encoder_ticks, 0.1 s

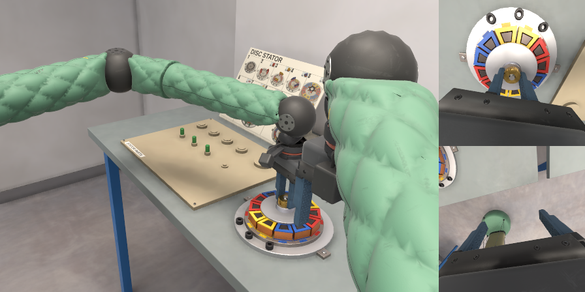R joints 108 75 -85 121 -74 107 -132, 586 -430 1124, 0 0 -100, 0 -100 0, 110. L joints 94 14 -94 84 94 -87 -115, 819 -120 927, 0 1 -100, 9 100 1, 32. Torso joints 577. Camera 245 -657 1437, 52 73 -44, 82 -57 2
3277,2906,1086,3426,1203,3263,549,110,3120,2209,977,3007,3114,1056,736,32,577

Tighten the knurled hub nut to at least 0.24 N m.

3276,2906,1086,3426,1203,3263,549,110,3116,2208,983,3005,3115,1053,659,1,577
